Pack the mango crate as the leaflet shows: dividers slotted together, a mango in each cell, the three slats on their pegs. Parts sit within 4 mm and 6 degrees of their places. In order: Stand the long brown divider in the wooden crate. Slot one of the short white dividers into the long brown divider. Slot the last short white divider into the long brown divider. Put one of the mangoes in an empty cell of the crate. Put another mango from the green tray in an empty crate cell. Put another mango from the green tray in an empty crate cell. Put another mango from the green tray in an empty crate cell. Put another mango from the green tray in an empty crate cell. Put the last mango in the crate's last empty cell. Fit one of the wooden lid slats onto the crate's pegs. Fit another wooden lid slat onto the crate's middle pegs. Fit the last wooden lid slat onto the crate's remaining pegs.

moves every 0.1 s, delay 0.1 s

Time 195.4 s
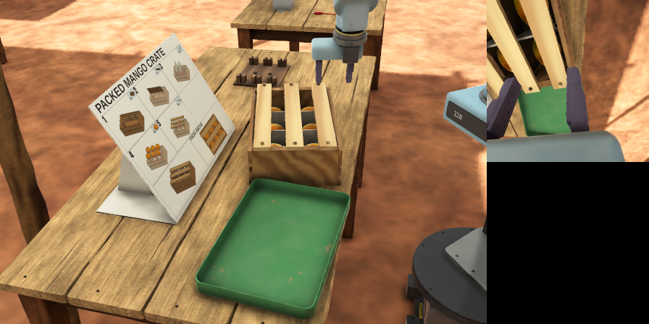C533 R552625519501599516600501493054e617527525

done
